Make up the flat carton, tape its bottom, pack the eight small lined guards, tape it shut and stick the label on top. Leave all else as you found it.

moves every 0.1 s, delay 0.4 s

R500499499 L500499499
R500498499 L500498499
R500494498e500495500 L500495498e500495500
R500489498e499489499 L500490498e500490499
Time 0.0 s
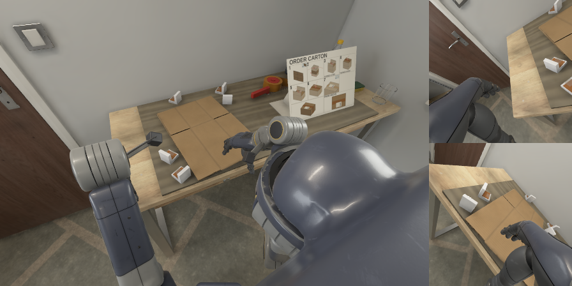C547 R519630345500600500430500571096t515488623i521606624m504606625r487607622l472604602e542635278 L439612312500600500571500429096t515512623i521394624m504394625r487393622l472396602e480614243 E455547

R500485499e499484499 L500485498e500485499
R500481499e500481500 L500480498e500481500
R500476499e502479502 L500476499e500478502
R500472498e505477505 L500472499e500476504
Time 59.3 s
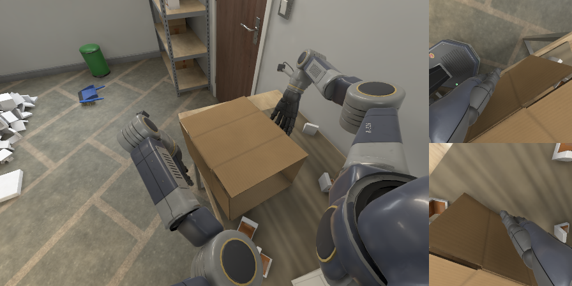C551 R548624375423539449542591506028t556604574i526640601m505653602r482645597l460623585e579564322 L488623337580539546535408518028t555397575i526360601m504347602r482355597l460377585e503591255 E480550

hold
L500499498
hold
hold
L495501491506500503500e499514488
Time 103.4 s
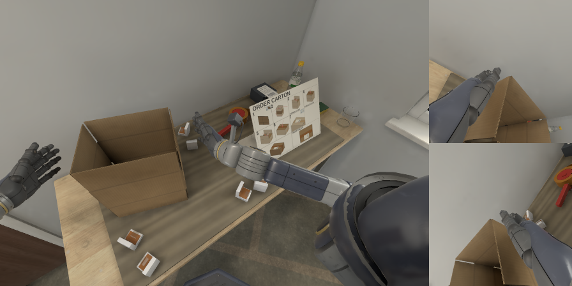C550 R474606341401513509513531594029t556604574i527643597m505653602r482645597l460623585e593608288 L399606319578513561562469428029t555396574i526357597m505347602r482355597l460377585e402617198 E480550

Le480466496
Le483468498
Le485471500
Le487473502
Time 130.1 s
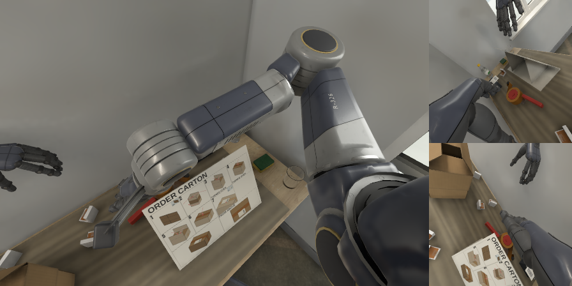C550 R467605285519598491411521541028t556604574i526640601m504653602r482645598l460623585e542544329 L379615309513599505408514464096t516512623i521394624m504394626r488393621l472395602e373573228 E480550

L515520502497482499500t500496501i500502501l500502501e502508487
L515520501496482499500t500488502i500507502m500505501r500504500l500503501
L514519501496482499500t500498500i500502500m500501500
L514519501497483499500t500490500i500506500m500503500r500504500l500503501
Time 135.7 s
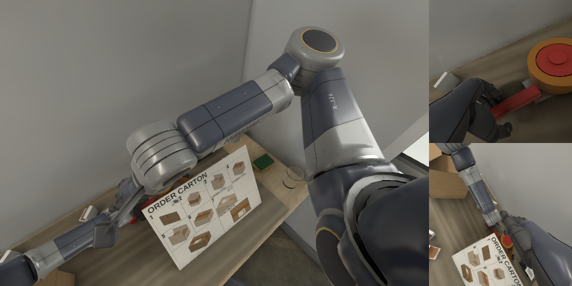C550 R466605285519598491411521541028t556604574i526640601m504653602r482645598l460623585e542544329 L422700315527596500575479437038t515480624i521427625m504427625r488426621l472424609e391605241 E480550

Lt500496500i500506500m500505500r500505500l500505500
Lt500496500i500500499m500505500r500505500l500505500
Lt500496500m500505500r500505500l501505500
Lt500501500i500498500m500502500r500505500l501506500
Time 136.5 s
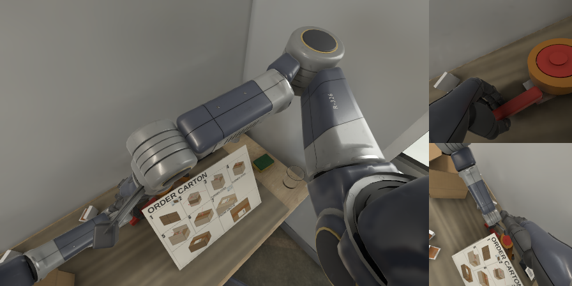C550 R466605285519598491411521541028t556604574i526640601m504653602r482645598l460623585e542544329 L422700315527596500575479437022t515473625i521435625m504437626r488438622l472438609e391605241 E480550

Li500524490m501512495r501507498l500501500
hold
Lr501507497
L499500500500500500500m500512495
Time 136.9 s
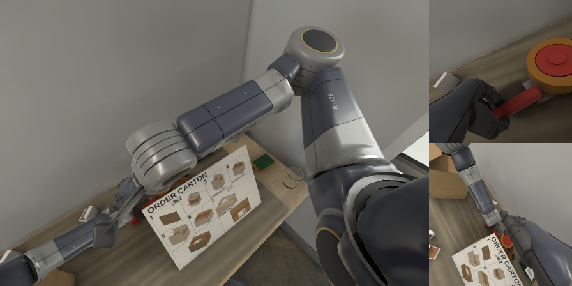C550 R466605285519598491411521541028t556604574i526640601m504653602r482645598l460623585e541544329 L422700316527596500575479437016t515469624i519438625m504438625r487438622l472440609e391605242 E480550

L494500502500504500500
L488500505500507500500
L485500505500508500500
L485500505499509500500
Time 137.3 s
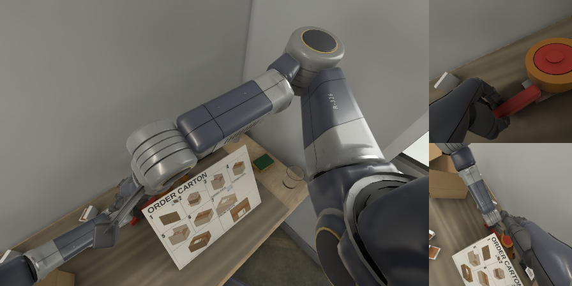C550 R466605285519598491411521541028t556604574i526640601m504653602r482645598l460623585e541544329 L422700316527596500575479437016t516469624i520438625m505438625r488439622l472440609e391605242 E480550

L484500505499509500500
L485500505500509500500
L485500504500508500500
L485500505499508500500t504458477
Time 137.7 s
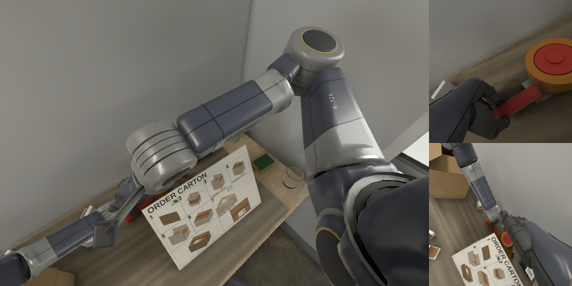C550 R466605285519598491411521541028t556604574i526640601m504653602r482645598l460623585e541544329 L418700317527596498569480430016t516469624i520438625m504438625r487439621l472441609e389603242 E480550

L485500505499509500500
L487500505500508500500t503467486i500519493m500509497r501505498e499492507
L492500502500504500500t501488497i500507498m500503499r500502499e500499502
Lt500501500i500499500m500499500r500499500l500499500e501500501
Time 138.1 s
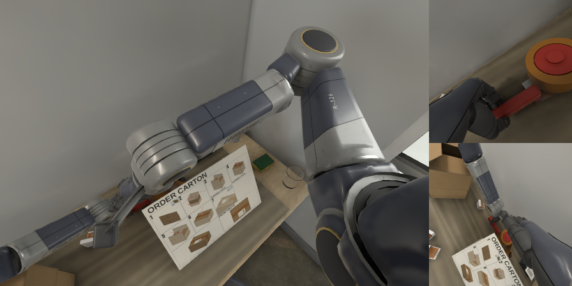C550 R466605285519598491411521541028t556604574i526640601m504653602r482645598l460623585e541544329 L410700320526596494557480420016t516469624i520438625m504438625r487439621l472441609e386598244 E480550

L500499499499500500500t500501500i500498500m500498500r500498500l500497500
Lt500502499i500496500m500497500r500496500l500496500
Lt500503499i500496500m500496500r500496500l500495500
Lt500512499i500488500m500488500r500488500l500488501
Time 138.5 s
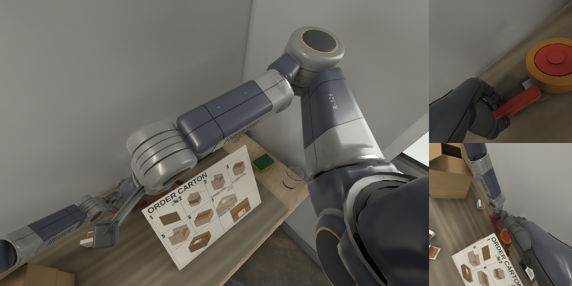C550 R466605285519598491411521541028t556604574i526640601m504653602r482645598l460623585e542544329 L405700322525596491549480415017t515470624i519438625m504438625r488439621l472441609e386594247 E480550

Lt500511500i501490500m500490500r500489500l500488500
Lt500507501l501489499
Lt500501501m500498500r500497500l500494499
hold
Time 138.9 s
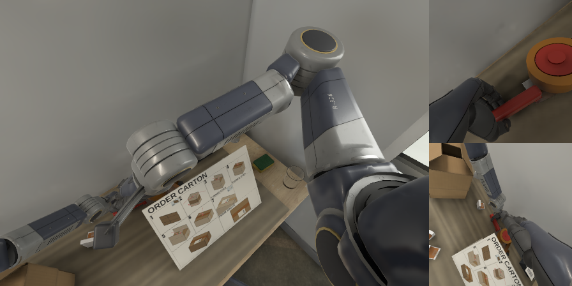C550 R467606285519598491411521541028t556604574i526640601m504653602r482645598l460623585e542544329 L405700321525596491549479415026t515474624i519433625m504433625r487434621l472435609e386594247 E480550

hold
hold
R517492512503503504500 L510500503502499504500
R532484526507506508500 L520500508504498508500
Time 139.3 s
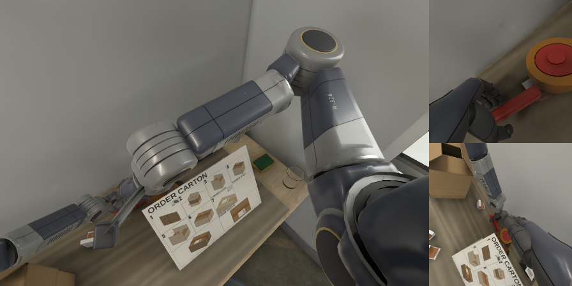C550 R467606285519598491411521541028t556604574i526640601m504653602r482645598l460623585e542544329 L405700322525596491549479415044t515484624i520424625m504424625r487424621l473423609e386594247 E480550

R540482531508508510500 L525499511506498510500
R540482531508508510500e570500483 L525498511506498510500t500498500r500501500l500501500
R538482530508507509500e568511478 L522499510505498510500t500494499i500502500m500501500
R536482530508507509500 L519500509505498509500t500496500m500503500r500503500l500504500
R535483530508508509500 L510500505t500495500i501504500m500504500r500505500l500506500
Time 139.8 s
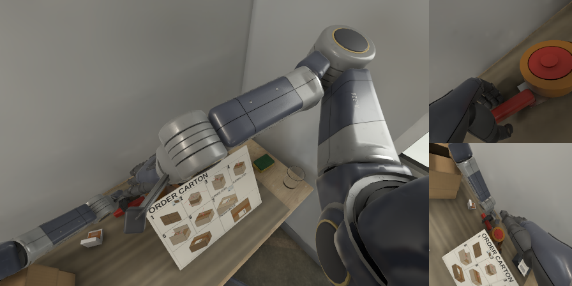C550 R475601293511599497413511547028t556604574i526640601m504653602r482645598l460623585e554543328 L411701324518598495552486415044t515483624i520424625m504424625r487424621l472422609e389598247 E480550

R535483530508508509500 Li501504500m500504500r500505500l500506500
R535483530508507509500 L500499499t500496500i500504500m500504500r500505500l500506500
R536483530508507509500e545531445 Lt500496500i500504500m500504500r500505500l500505500
R536483529508508509500e536531445 Li500504500m500504500r500505500l500505500
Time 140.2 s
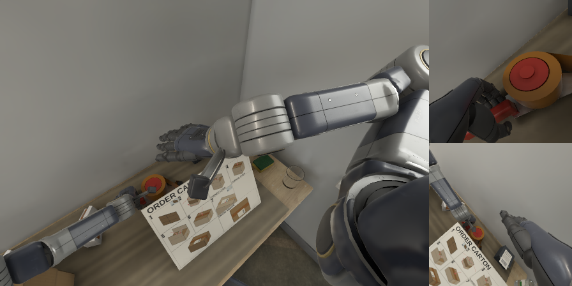C550 R490593307496600509419492557028t556604574i526640601m504653602r482645598l460623585e583547318 L418700329505600502555499417037t515478624i520426625m504426625r487426621l472424609e394606248 E480550

R536483530508508509500e526531447 Lt500496500i500504500m500504500r500505500l500505500
R536483530508508509500e517531451 Lt500496500i500504500m500504500r500505500l500505500
R535483530508508509500e511532457 Lt500496500i500504500m500504500r501500500l500505500
R535483530508507510500e503530463 Lt500496500i500504500m500504500r500498500l500505500
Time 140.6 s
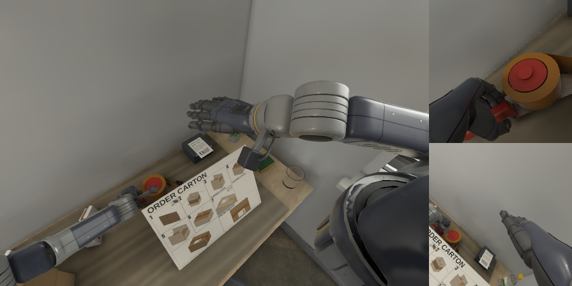C550 R505586321484596522428473564028t556604574i526640601m504653602r482645598l460623585e608560297 L418700329505600502555499417027t515474624i521431625m504431625r487433621l472432609e395607248 E480550

R535483529508507509500e499529472 Lt500501500i500504500m500505500r500498500l501500500
R531485525507507508500e492534486 Lt500490497i500504499m500502499r500501500l501501500
R524488520506506507500e487536497 Lt503472489i499512496m501505497r500504499l501501500
R513494511e490523502 Lt505457478i499520491m501510495r500506498l500502499
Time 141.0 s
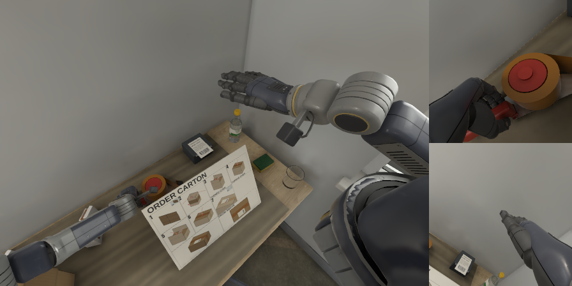C550 R520578336473590535441456567028t556604574i526640601m504653602r482645598l460623585e616574275 L418700329505600502555499416020t515471625i521436625m504436625r488435622l472437609e395607248 E480550

R503498503 Lt506456476i499522490m501512495r500506498l500503499
R499499499 Li499523490
Lt505458477m500513495
hold
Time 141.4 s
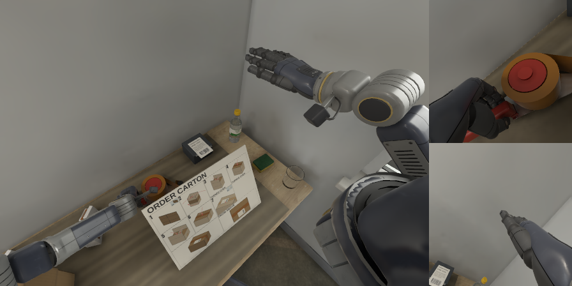C550 R531572346467583546452444567028t556604574i526640601m504653602r482645598l460623585e613589267 L418700329505600502555499416017t515469624i521437625m504437625r488436622l473438609e395607248 E480550

hold
hold
hold
R499499498 L499500499
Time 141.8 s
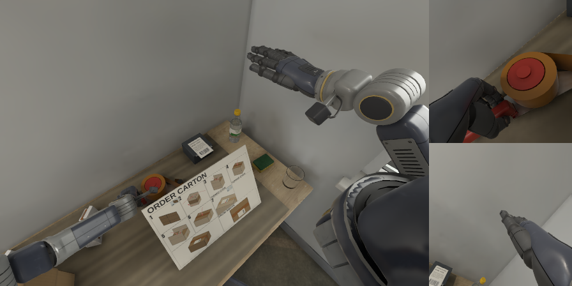C550 R533572347467582546453443567028t556604574i526640601m504653602r482645598l460623585e612591267 L418700329505600502555499416015t516468624i522437625m504437625r487438621l472439609e395607248 E480550

R498499497 L498500498
hold
L499500499
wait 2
L499496505504505504500
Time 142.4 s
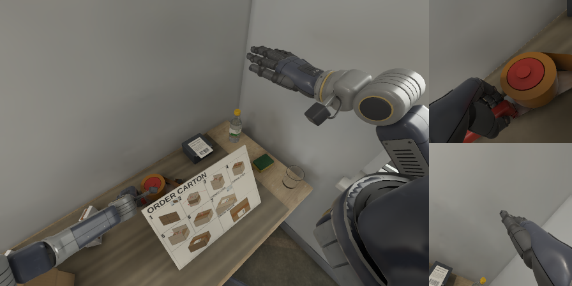C550 R532572347467582546453443567028t556604574i526640601m504653602r482645598l460623585e612591267 L418700329505600502555499416015t517468624i522437625m504438625r487438621l472439609e395607248 E480550

L498493511507510507500t503458477i498524490l501502500
L498491513508512507500
L497489513508512508500e498497501
L497488512509512508500t503460478i505527488m502513493e498498500
L498489512509512508500
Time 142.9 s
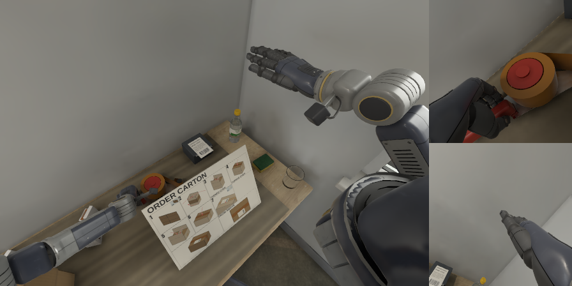C550 R532572347467582546453443567028t556604574i526640601m504653602r482645598l460623585e612591267 L417699331501600506550505414015t517467624i521437625m504437625r487438621l472439609e395607248 E480550

L499490511508511508500t502461479i505529487m502514493
L501489512509511508500
L502488512510511508500
L502487512510511508500
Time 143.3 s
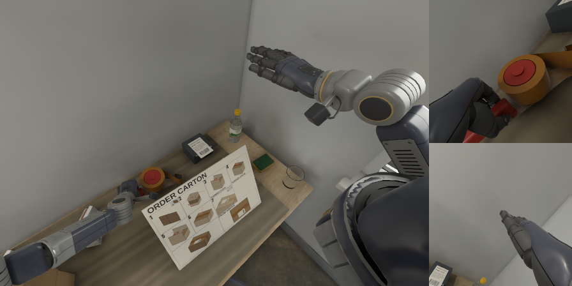C550 R532572347467582546453443567028t556604574i526640601m504653602r482645598l460623585e612591267 L416695337492598518532520407014t517466623i516435625m503437625r487439620l473441609e394606248 E480550

L503487512510511508500t500461479l499501500
L504486511510510508500e502503500
L506486510510510508500
L507486510510510508500r501502500l500499500
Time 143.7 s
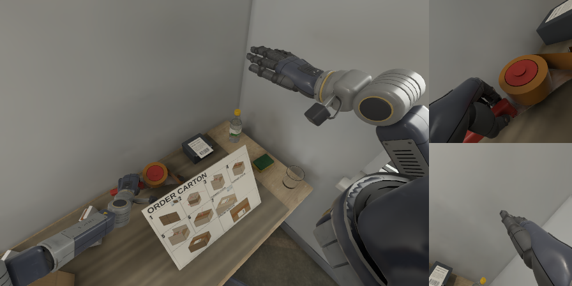C550 R532572347467582546453443567028t556604574i526640601m504653602r482645598l460623585e612591267 L416692343485594531515533407015t517466623i518435626m504437625r487439620l473441609e395608246 E480550

L507486510510510508500
L508485509510511508500
L509485508510511508500t500461479r500504499l500503499
L510486508510510508500
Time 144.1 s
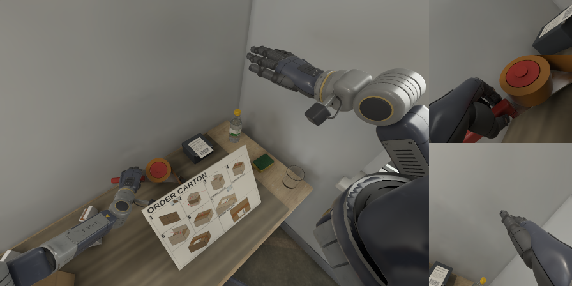C550 R532572347467582546453443567028t556604574i526640601m504653602r482645598l460623585e612591267 L418685350479585548493547412015t516466623i518436625m504437625r487439620l473441609e395609245 E480550

L511486507510510508500
L512486506510511508500t502460478i502526488m500513494
L512487506510511508500
L513487505510510508500
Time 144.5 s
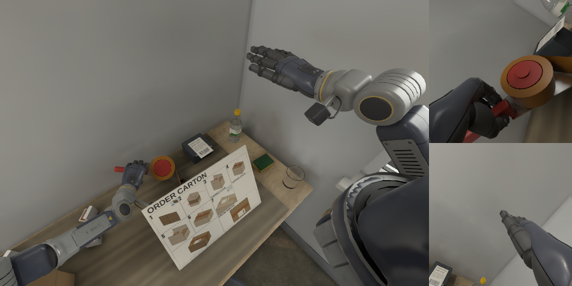C550 R532572347467582546453443567028t556604574i526640601m504653602r482645598l460623585e612591267 L421679355478575563473557422015t515467624i518436625m504437625r488438621l473440609e396608247 E480550

L514487504509510507500
L515487503509511507500
L515488502510511507500
L516488501510510507500
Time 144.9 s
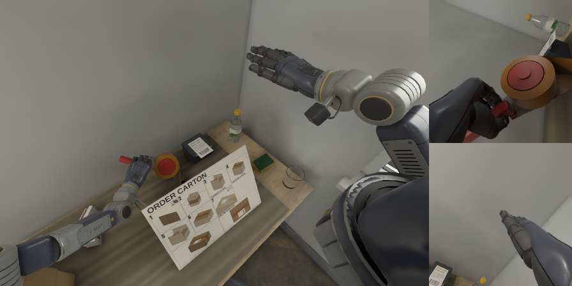C550 R532572347467582546453443567028t556604574i526640601m504653602r482645598l460623585e612591267 L426674359480562576453562437015t514468624i517437625m503438625r488438621l472440609e396605252 E480550

L515488501510510507500
L516489500509510507500
L517490499509510507500
L517490498509510508500
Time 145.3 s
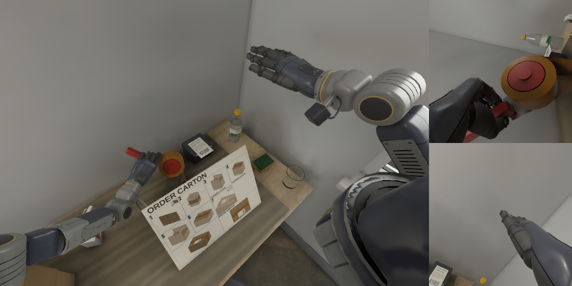C550 R532572347467582546453443567028t556604574i526640601m504653602r482645598l460623585e612591267 L433668361486549586437563455015t514468624i517438625m503438625r488438621l472440609e398603257 E480550

L518491497509511508500e507502505
L517491497510511507500e508503505
L518493495509510507500
L518493495509510508500t504458478m501511495r500503499l500503500
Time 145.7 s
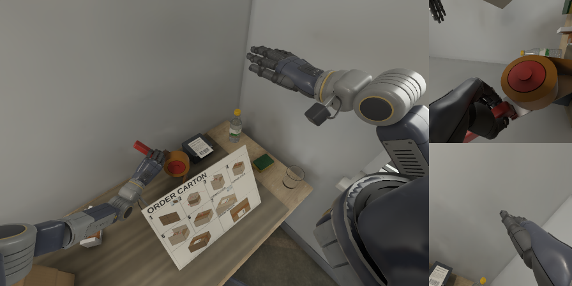C550 R532572347467582546453443567028t556604574i526640601m504653602r482645598l460623585e612591267 L441664362495535594424559474015t513468624i517438624m503438624r488438621l472439609e401602262 E480550

L518493494509511507500e508501507
L517493494509511507500e508503504
L517494493509510507500l500502499e508501505
L515492494509509507500e506497508
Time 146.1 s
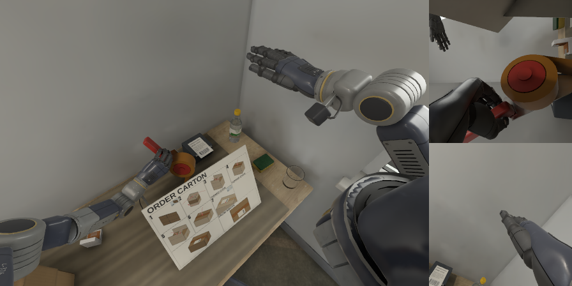C550 R532572347467582546453443567028t556604574i526640601m504653602r482645598l460623585e612591267 L450660361507522597414551495015t513468624i517438624m503438624r488438621l472439609e403602264 E480550

L513487494507508506500e500492507
L509483496505506504500e494489504
L506487497t505458478l501504499e495492502
hold
